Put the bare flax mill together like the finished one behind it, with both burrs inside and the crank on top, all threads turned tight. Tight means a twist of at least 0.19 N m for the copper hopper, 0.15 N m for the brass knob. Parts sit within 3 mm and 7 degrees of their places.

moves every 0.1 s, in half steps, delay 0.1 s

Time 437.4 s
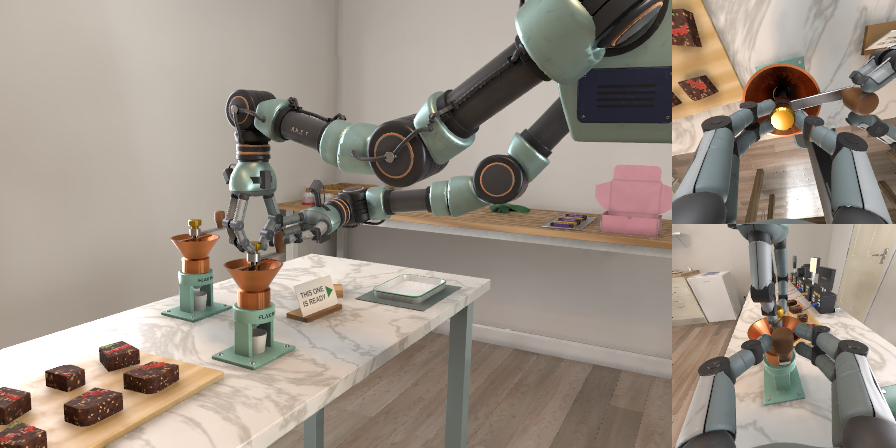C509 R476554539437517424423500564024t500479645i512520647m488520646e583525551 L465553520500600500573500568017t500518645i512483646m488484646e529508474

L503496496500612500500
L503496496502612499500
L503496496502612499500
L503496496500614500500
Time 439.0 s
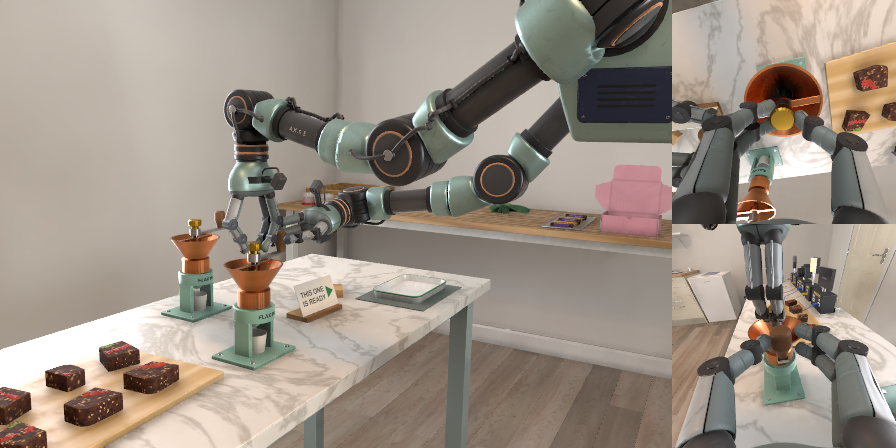C509 R476554539437517424423500564025t500477646i512520647m488520646e583525551 L464553520501600500425500434017t500518644i512483646m488484646e528508474

Rt500503500 L504496498502550499500
L504496498502550499500
Rt500504499 L504496498500536500500
Rt500505499 L505496497500518500500
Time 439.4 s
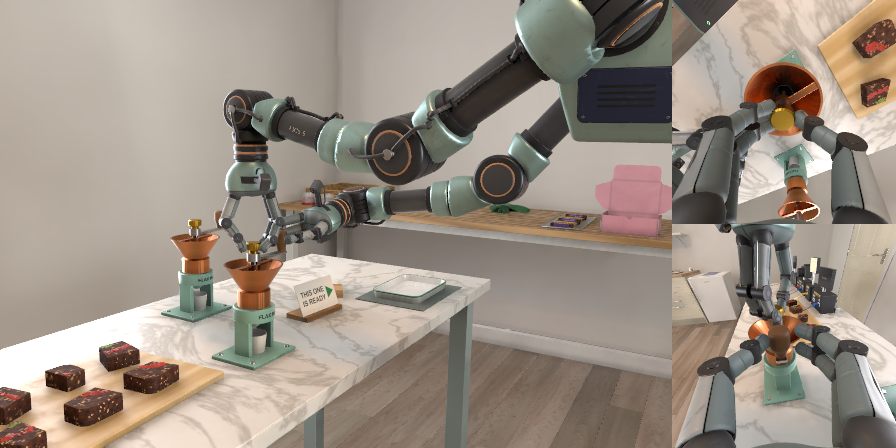C509 R476554539437517424423500563027t500476646i512520647m488520646e583525551 L464553520501600500406501466017t500518644i512483646m488484646e528507474

Rt500506498
L503496496i500521491m500516493
hold
L503496496
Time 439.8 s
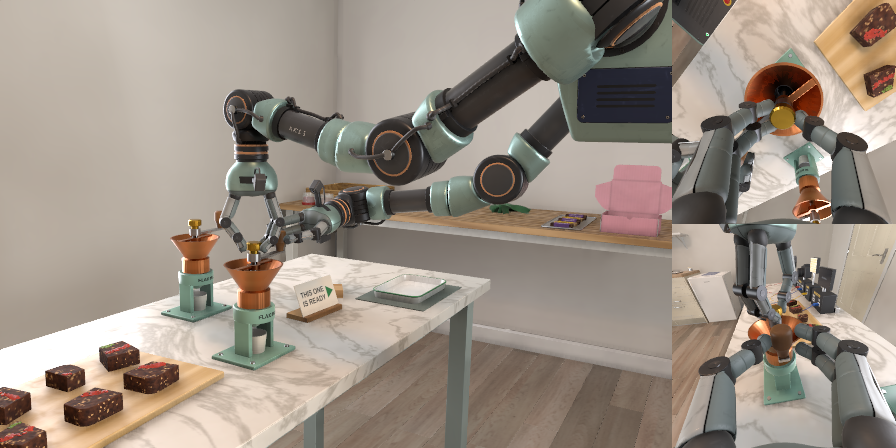C509 R476554540437517424423500564024t500478646i512520647m488520646e583525551 L464553520501600500404501474017t500518644i512482646m488486646e528508474

hold
hold
L503496496501506502500
L503496496501514502500
L504496498500520500500
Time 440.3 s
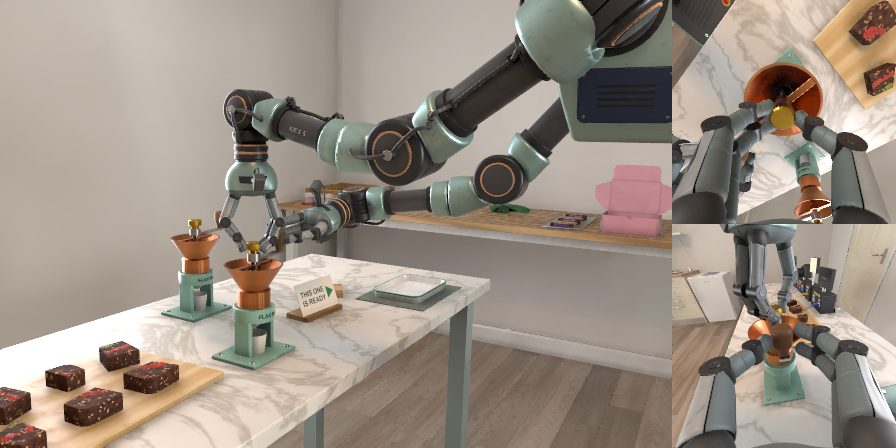C509 R476554539437517424423500564024t500479645i512520647m488520646e583525551 L464553520500600500403500477017t500518644i512482646m488486646e528508474

L503496496500520500500
L503496496500520500500m500514494
L503496496500518500500
L503496496500512500500
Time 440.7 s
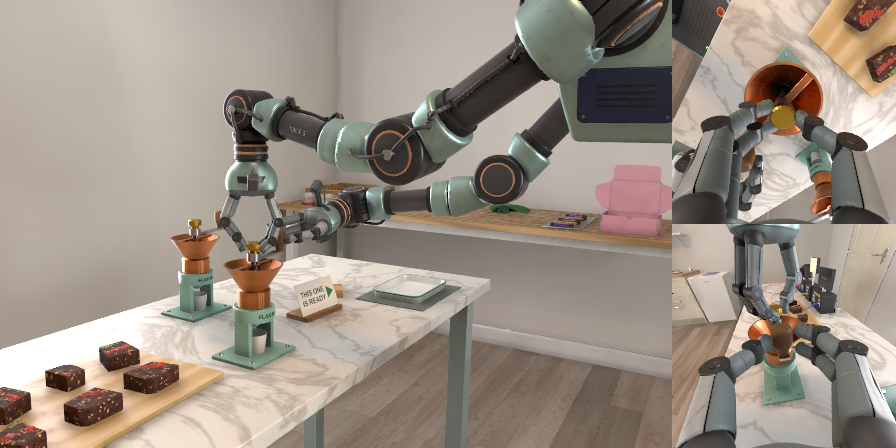C509 R476554540437517424423500564024t500479645i512520647m488520646e583525551 L464553520501600500400501491016t500518644i512482646m488488645e528508474

hold
Rt500503499 Li500522491m500512495
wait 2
L504496495500508500500
L504496495500518500500
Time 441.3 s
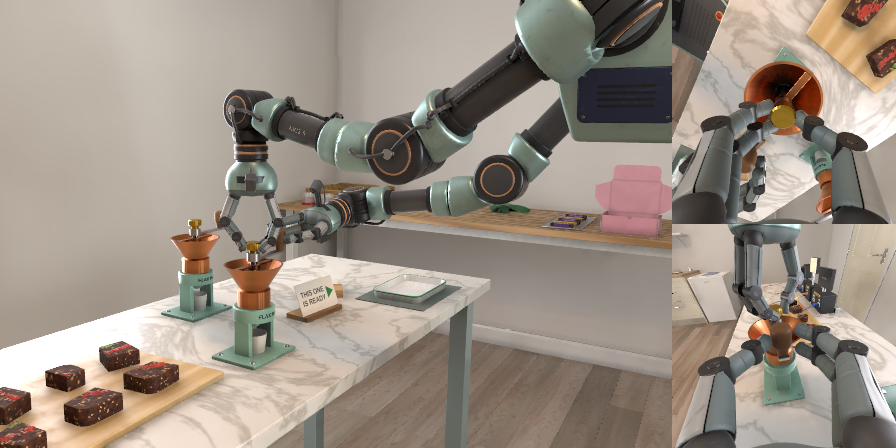C509 R476554539437517424423500564024t500479645i512520647m488520646e583525551 L464553521501600500400501494016t500518644i512482646m488488645e528507474

L503496496500526500500
L502498495500526500500
L503498494500520500500
L502496492i500524490m500508497
